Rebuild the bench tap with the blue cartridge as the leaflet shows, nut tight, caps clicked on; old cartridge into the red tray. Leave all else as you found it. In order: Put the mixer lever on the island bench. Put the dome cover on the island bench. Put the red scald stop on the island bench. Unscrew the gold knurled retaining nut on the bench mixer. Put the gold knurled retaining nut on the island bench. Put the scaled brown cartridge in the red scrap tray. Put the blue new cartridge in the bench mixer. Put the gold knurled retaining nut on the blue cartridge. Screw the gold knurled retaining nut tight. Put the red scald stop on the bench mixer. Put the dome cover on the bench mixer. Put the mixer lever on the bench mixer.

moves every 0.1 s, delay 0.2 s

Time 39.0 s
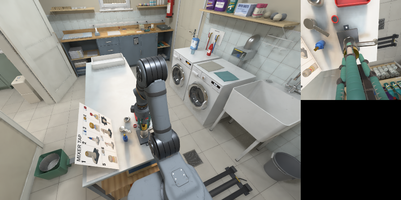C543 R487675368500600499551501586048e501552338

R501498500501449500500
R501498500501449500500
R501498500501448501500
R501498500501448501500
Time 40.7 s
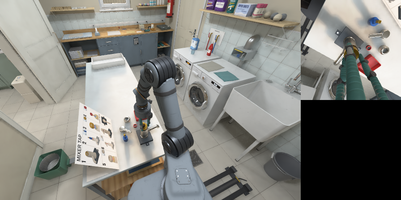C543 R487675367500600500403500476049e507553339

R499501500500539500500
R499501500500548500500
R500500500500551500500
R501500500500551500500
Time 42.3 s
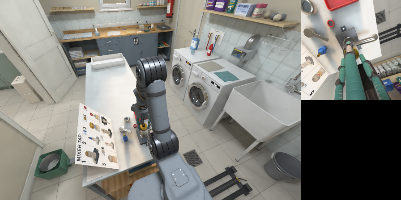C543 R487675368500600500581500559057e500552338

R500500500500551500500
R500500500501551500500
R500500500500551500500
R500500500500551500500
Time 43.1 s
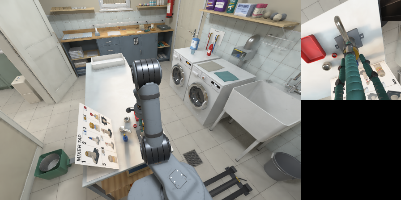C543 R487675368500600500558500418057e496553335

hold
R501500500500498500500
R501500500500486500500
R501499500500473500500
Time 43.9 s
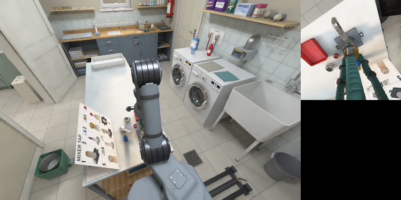C543 R487675367500600500565500424048e496553335

R501497500501447499500
R501497500501448499500
R501497500501448500500
R501497500501447500500
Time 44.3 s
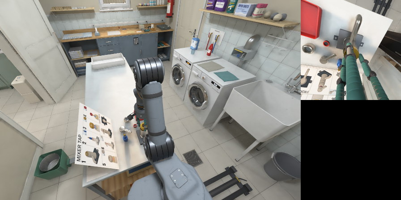C543 R487675367500600500600500493048e498552336

R501497500501447500500
R500497500501449500500
R500497500501448500500
R500497500501448500500
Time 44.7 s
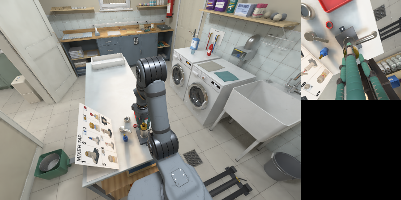C543 R487675367500600499581501559048e501552337

R500497500501448500500
R500497500501448500500
R500497500501449500500
R500497500501449500500
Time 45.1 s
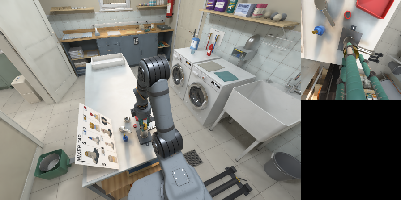C543 R487675367500600499505501600048e503552338

R500497500501448500500
R500497500501448501500
R500497500501448501500
R500497500501448501500
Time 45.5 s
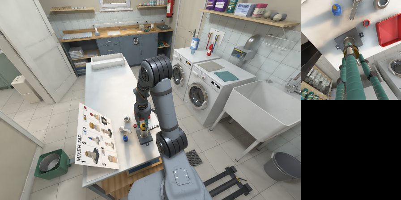C543 R487675367501600499432501573048e505553339

R500497500501448501500
R500497500501452501500
R501498499501471501500
R500500499500490500500
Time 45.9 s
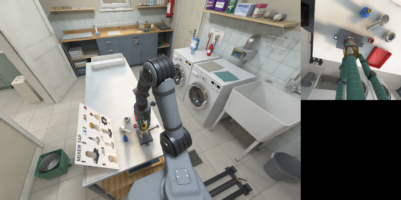C543 R487674368501600499400501502048e507553339

hold
R500500500
R501498500
R501490500
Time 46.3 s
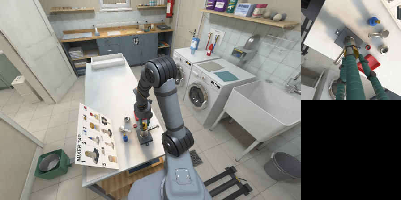C543 R487674368500600500403500476048e508553339

R500480500
R500471499
R501468501500503500500
R504473508500514500500
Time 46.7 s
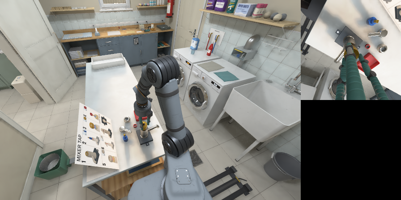C543 R487669368500600500403500476048e510551336

R507482518499525500500
R512498530499531500500
R516515539500532500500
R517529539501532500500
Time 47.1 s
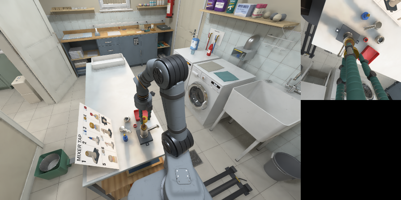C543 R488657372500600500400500496048e514548332

R515538534501533500500
R512544528501533500500
R509547523501532500500
R506550516502530500500
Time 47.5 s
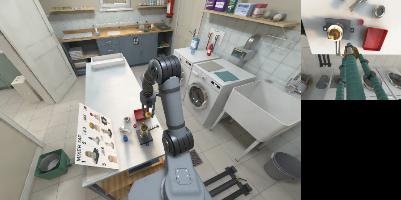C543 R494666385500600499408500539048e513556347

R505551511502527500500
R502548506501522500500
R500542503501518500500
R499530501501510500500
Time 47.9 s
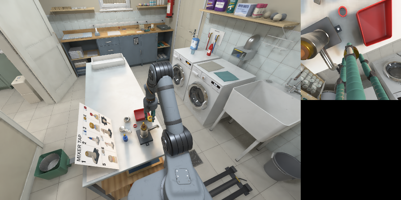C543 R499691395500600499440500580048e510569363

R500518500
R500510499
R500506499500500500516
hold
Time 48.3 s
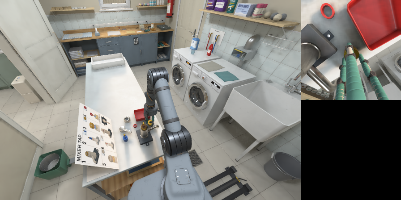C543 R499705396500600500454500589048e508579370

hold
hold
hold
hold
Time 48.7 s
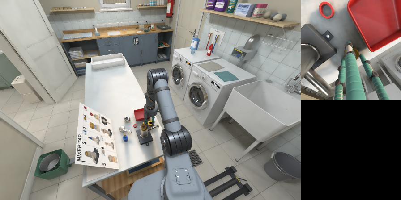C543 R499706396500600500454500589059e508580371

hold
hold
R500490500
R500479500500500500477
R499466499
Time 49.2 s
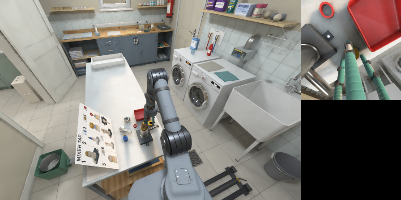C543 R499706396500600500454500589064e508580370

R499456497500502500500
R498452493500510500500
R495452489500520500500
R493452485499525500500e497471466
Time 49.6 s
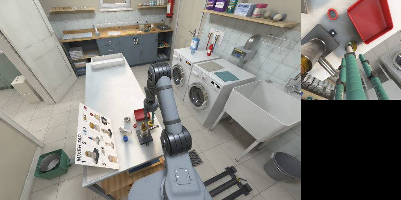C543 R498692395500600500455500590053e510570363

R491453481499528500500
R489458476499529500500
R488462471499528500500
R486469465499528500500
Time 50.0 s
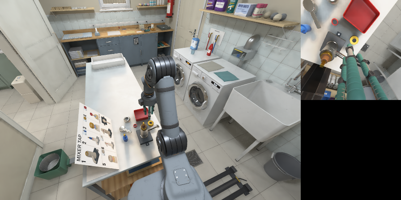C543 R495668388500600501495499600041e510556348

R484479462498529500500
R485497467498529500500
R489515475499527500500
R494528487499521500500
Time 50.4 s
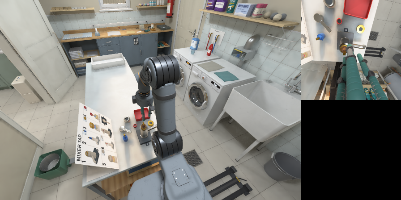C543 R489656373499600501537499593041e508548330

R498534496499515500500
R500528500499508500500
R501519500500502500472
R500509499
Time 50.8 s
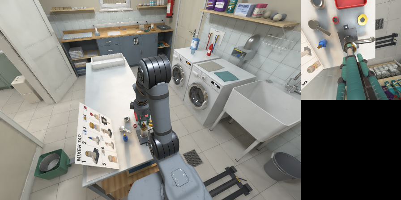C543 R487669368500600500562500578041e503549332

hold
hold
hold
hold
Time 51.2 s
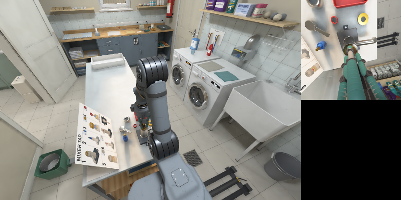C543 R487672368500600500563500578025e501551336

hold
hold
hold
hold
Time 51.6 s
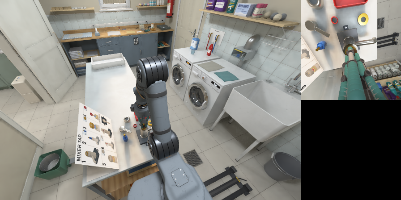C543 R487672368500600500562500578021e501551336

R501495500
R501489500
R500480500
R500473500
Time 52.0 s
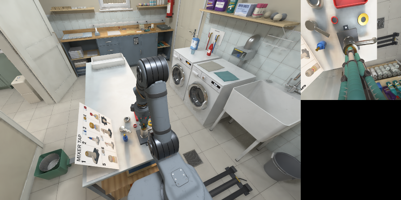C544 R487672367500600500562500578021e501551335

R500470500
R500463504
R498471517500498500500
R497490530500496500500
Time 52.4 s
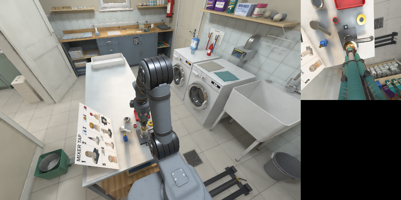C543 R487664367500600500563500578021e504548329

R494514543500495500500
R493521549500495500500
R493520549500496500500
R494519547501496501500
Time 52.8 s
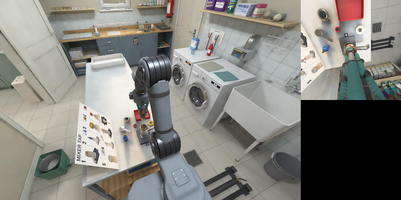C543 R485660383500600499558501582021e503551336

R494522547502495501500
R494525546502495500500
R494528542501495500500
R495529536501495501500
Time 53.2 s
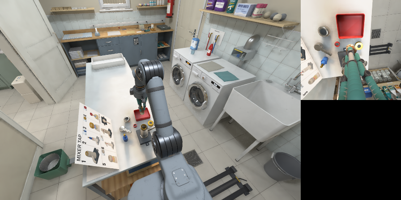C543 R481669404500600499552501585021e500563355

R497526524502496501500
R499521512502497500500
R499512504
hold
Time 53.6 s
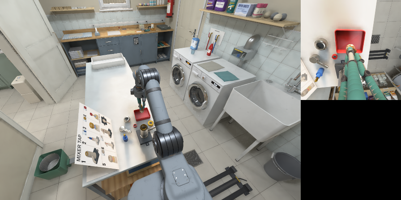C543 R479680417500600499546501589021e497579367

hold
hold
R501508500
R500516500
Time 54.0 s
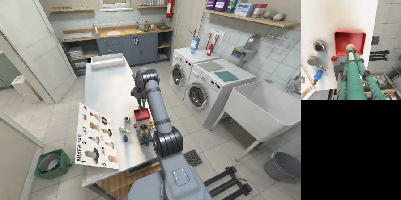C543 R479682418500600500546500589021e497580369

R500522500
R500525499
R500519500
R500511500
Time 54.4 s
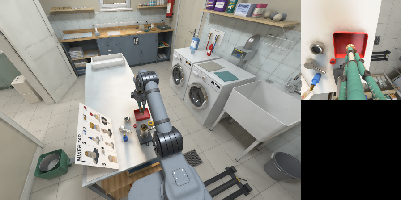C543 R479690417500600500546500589021e496584370

R500506500
R500504500500500500516
hold
hold
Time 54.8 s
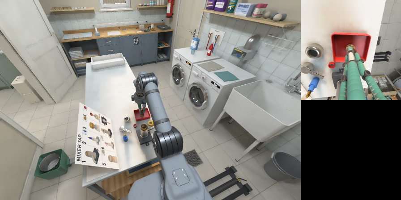C543 R479695418500600500546500589021e496587372

hold
hold
hold
hold
